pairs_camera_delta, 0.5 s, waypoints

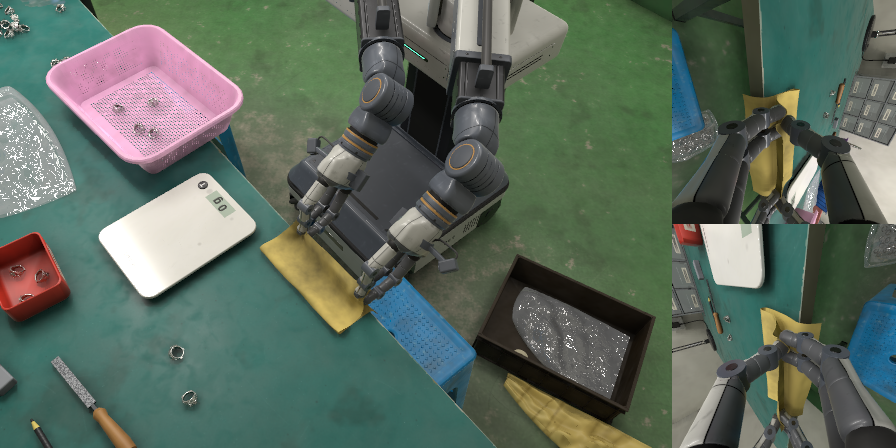R -51 5 948, -53 81 23, 47 5 88, 0, tips 0 -3 144, 12 3 146, -12 4 146. L 44 100 874, -64 74 21, -48 -17 -86, 0, tips 0 4 145, 12 -7 148, -12 -6 148. Camera 1561, 1 -59 -81

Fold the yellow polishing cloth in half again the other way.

R: position x=+4 y=+4 z=+9 rotation rx=+4.5 ry=+4.0 rz=-2.9 grip=+25 thumb thumb_x=+0 thumb_y=-19 thumb_z=+1 index index_x=+0 index_y=+17 index_z=+1 middle middle_x=+0 middle_y=+17 middle_z=+1 | L: position x=+4 y=+2 z=+8 rotation rx=+1.8 ry=+2.4 rz=-1.5 grip=+122 thumb thumb_x=+0 thumb_y=+67 thumb_z=+0 index index_x=+0 index_y=-62 index_z=-1 middle middle_x=+0 middle_y=-61 middle_z=-2
